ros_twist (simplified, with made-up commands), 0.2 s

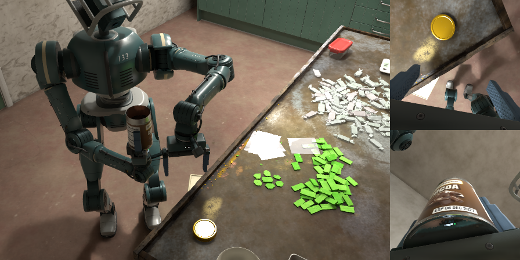R 432 86 305, -1 -1 100, -98 18 -1, 76. L 574 217 228, 6 -2 -100, -1 -100 2, 110. Camera 1391 68 1060, -76 16 -63, 19 98 2

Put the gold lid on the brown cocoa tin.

right_twist: {linear: {x: 0.000, y: 0.000, z: 0.000}, angular: {x: 0.00, y: 0.00, z: 0.00}}
right_gripper: {position: 0.066}
left_twist: {linear: {x: 0.069, y: 0.056, z: -0.217}, angular: {x: 0.00, y: -0.03, z: 0.11}}
left_gripper: {position: 0.110}
